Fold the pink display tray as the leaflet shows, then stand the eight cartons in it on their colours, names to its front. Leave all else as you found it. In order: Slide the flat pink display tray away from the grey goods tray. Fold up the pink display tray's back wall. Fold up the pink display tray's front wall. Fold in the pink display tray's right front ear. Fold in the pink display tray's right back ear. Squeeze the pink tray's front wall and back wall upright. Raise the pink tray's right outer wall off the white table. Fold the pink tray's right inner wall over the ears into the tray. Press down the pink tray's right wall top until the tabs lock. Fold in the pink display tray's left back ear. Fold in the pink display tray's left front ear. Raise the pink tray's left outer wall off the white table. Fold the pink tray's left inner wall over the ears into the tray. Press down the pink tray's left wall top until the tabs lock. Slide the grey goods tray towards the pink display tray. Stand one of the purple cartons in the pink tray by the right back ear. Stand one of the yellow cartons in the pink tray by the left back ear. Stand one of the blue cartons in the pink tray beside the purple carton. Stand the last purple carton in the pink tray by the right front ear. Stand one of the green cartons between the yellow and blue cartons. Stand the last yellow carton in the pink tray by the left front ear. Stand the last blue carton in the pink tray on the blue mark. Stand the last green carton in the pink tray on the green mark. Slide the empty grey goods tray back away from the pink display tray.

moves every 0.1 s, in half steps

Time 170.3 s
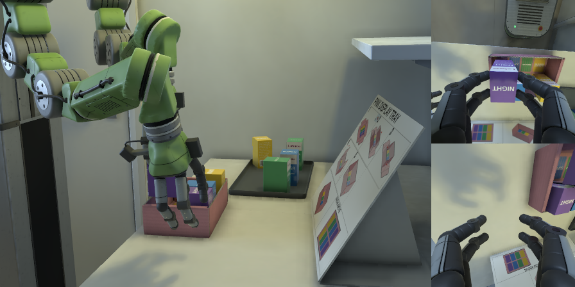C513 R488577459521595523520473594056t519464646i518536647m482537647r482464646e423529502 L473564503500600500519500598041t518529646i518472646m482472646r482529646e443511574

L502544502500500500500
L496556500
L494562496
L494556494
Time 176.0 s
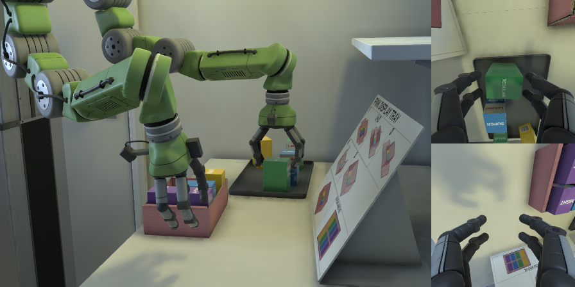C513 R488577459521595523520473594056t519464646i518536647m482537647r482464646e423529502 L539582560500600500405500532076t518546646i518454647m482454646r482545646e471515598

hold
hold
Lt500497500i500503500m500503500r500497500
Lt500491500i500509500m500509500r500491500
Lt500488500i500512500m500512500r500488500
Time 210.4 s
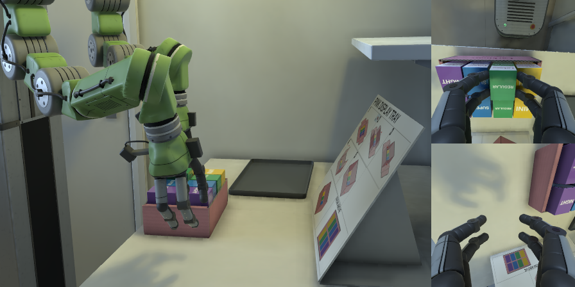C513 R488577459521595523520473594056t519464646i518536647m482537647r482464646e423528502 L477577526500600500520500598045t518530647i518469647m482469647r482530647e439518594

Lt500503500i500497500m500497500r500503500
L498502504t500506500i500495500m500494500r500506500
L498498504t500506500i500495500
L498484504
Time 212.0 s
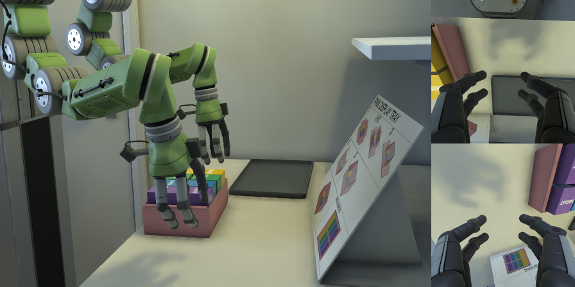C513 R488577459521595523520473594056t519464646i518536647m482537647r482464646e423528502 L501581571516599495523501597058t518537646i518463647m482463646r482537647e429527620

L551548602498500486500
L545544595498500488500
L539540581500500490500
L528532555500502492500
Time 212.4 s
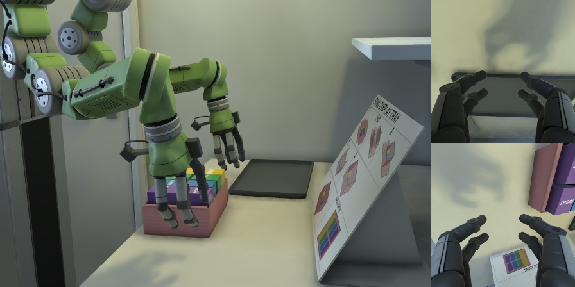C513 R488577459521595523520473594056t519464646i518536647m482537647r482464646e423528502 L512590591524597493523501597058t518537646i518463647m482463646r482537647e425532624

L517528533500502492500
L509532516
L502536504
L500522500
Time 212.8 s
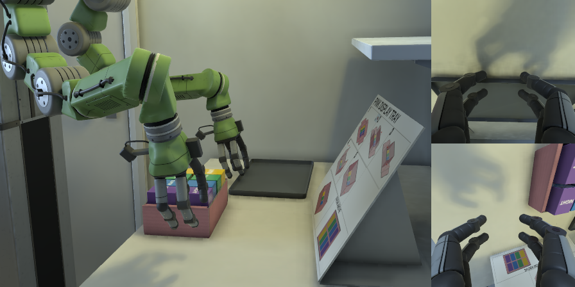C513 R488577459521595523520473594056t519464646i518536647m482537647r482464646e423528502 L514597595527596493524500597058t518537646i518463647m482463646r482537647e424535624

hold
hold
hold
hold
Re500490500 L510500498e514488496
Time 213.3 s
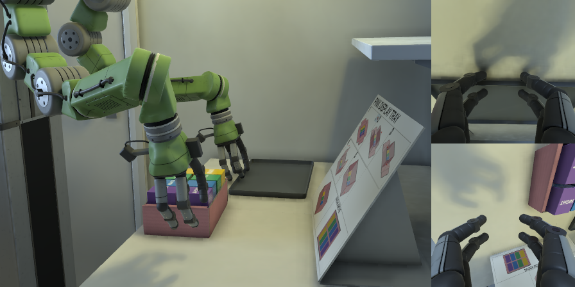C513 R488577459521595523520473594056t519464646i518536647m482537647r482464646e423528502 L515598595527596493524500597058t518537646i518463647m482463646r482537647e424535624

L526500495e528488491
L542500495e542496487
Re500502500 L552500496e552504484
L566496496
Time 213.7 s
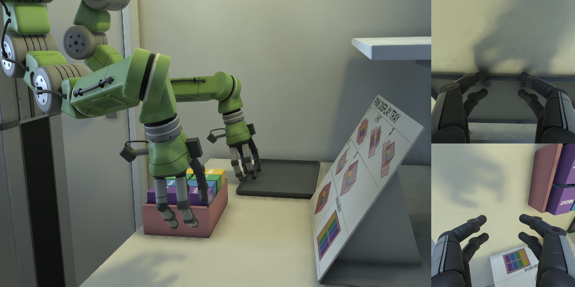C513 R488577459521595523520473594056t519464646i518536647m482537647r482464646e423527502 L525598594527596493524500597058t518537646i518463647m482463646r482537647e432534622

L574498496
L576498494
L576496494
L578496493
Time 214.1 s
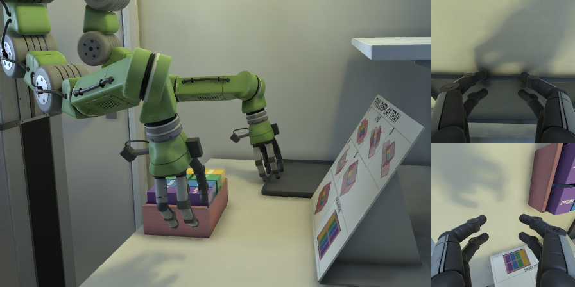C513 R488577459521595523520473594056t519464646i518536647m482537647r482464646e423526502 L539598592527596493524500597058t518537646i518463647m482463646r482537647e448532618

L576498494
L576498494
L576498496
L576496496
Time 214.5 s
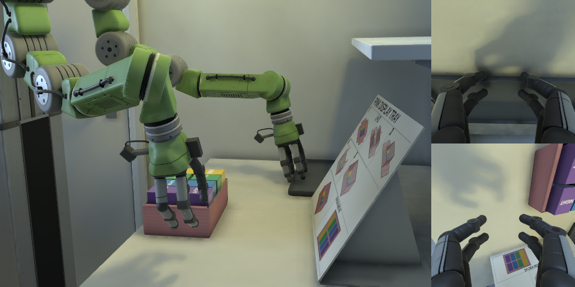C513 R488577459521595523520473594056t519464646i518536647m482537647r482464646e423526502 L558599591526596493524500597058t518537646i518463647m482463646r482537647e465527614

L574496494
L564496494
L546496497
L510490504
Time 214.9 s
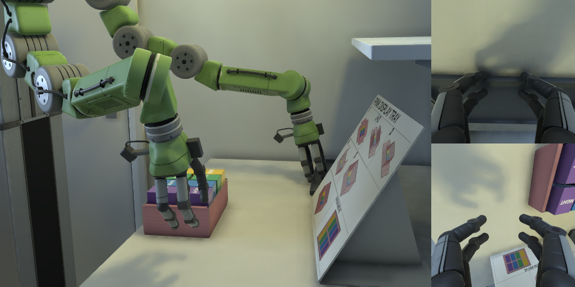C513 R488577459521595523520473594056t519464646i518536647m482537647r482464646e423526502 L570598589526596493524500597058t518537646i518463647m482463646r482537647e480519611

L478480509
L464466509
L468452507
L478452507
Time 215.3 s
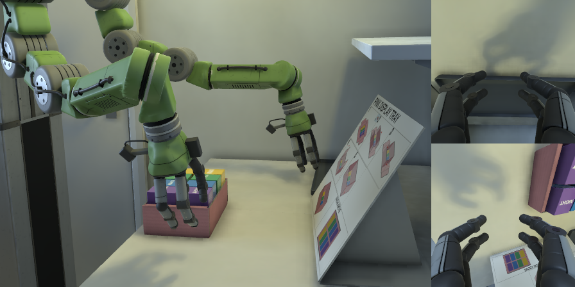C513 R487577460521595523520473594056t519464646i518536647m482537647r482464646e423526502 L565592591527596493524500597058t518537646i518463647m482463646r482537647e473522613

L486464504
L492480502
hold
hold
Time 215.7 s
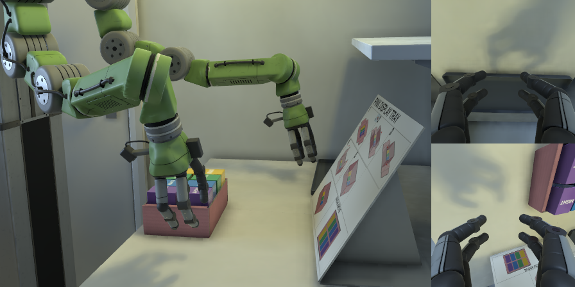C513 R488577459521595523520473594056t519464646i518536647m482537647r482464646e423526502 L563587591527596493524500597058t518537646i518463647m482463646r482537647e471521613

L498498502
hold
hold
hold
hold
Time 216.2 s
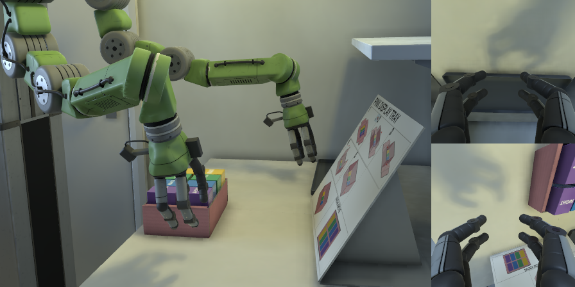C513 R488577459521595523520473594056t519464646i518536647m482537647r482464646e423526502 L563587591527596493524500597058t518537646i518463647m482463646r482537647e471521613

hold
hold
hold
hold
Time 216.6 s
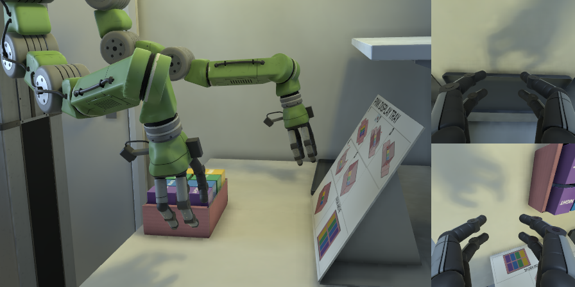C513 R488577459521595523520473594056t519464646i518536647m482537647r482464646e423526502 L563587591527596493524500597058t518537646i518463647m482463646r482537647e471521613

done
